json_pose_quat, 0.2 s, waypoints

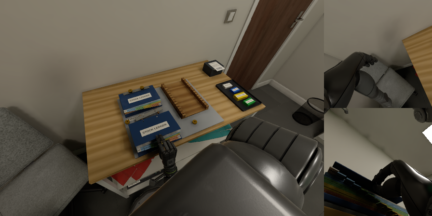R 292 -218 84, 94 -27 22, -24 -2 97, 0, tips 15 41 124, 24 53 126, 8 55 125, -10 43 56, -22 42 51. L 524 174 441, 0 0 -100, -100 0 0, 96, tips 15 12 123, 21 -106 124, 4 -106 125, -13 -107 122, -28 -104 102. Base. Head -38 50. Camera 52 -47 663, 50 -40 -77, -62 -79 0
{"right": {"position": [0.292, -0.218, 0.084], "rotation": [0.604, 0.513, 0.353, 0.497], "gripper": 0.000, "thumb": [0.015, 0.041, 0.124], "index": [0.024, 0.053, 0.126], "middle": [0.008, 0.055, 0.125], "ring": [-0.010, 0.043, 0.056], "little": [-0.022, 0.042, 0.051]}, "left": {"position": [0.524, 0.174, 0.441], "rotation": [0.000, 0.707, -0.707, 0.000], "gripper": 0.096, "thumb": [0.015, 0.012, 0.123], "index": [0.021, -0.106, 0.124], "middle": [0.004, -0.106, 0.125], "ring": [-0.013, -0.107, 0.122], "little": [-0.028, -0.104, 0.102]}, "base": [0.000, 0.000, 0.000], "head": [-0.664, 0.873]}

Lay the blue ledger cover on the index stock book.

{"right": {"position": [0.292, -0.219, 0.077], "rotation": [0.603, 0.517, 0.355, 0.493], "thumb": [0.017, 0.061, 0.116], "index": [0.021, 0.042, 0.121], "middle": [0.006, 0.044, 0.119], "ring": [-0.010, 0.042, 0.056]}, "left": {"position": [0.523, 0.174, 0.441]}}
